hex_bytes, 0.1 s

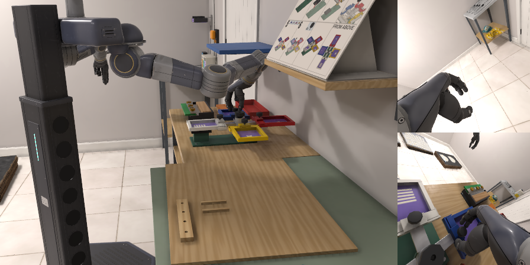R 146 407 1584, 0 100 -1, -61 0 79, 34, tips 15 22 124, 23 71 125, 7 71 125, -10 40 66, -21 39 60. L -508 363 2061, 0 100 -1, 23 -1 -97, 34, tips 15 -22 124, 24 -71 125, 6 -71 125, -10 -41 66, -21 -39 60. Base. Camera 517, -1 31 95, 100 2 0

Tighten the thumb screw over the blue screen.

7F7800800800800800B7D7FF81B8008007E78008007E7800800800800800800800800800800800800800A4E800800800800800800800800800800800800800800800800800800
